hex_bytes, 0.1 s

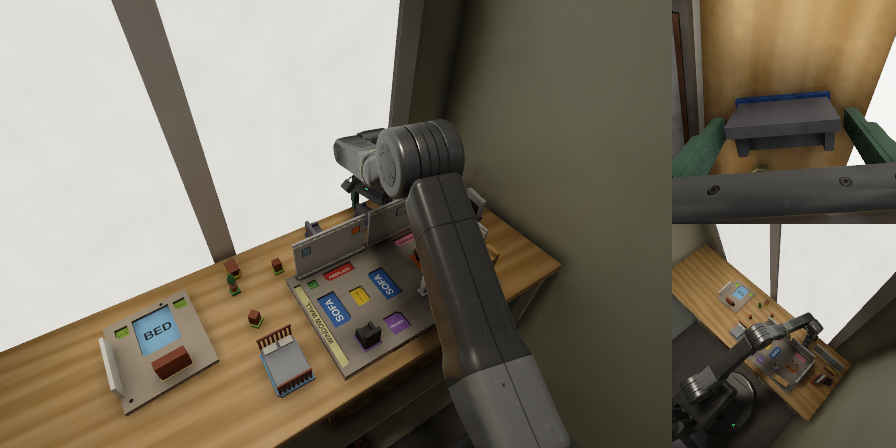R 86 704 757, 0 100 0, -70 0 72, 106. Base. Camera 731, -1 70 71, 100 2 0

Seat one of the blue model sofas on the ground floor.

800800800800800800558800800800
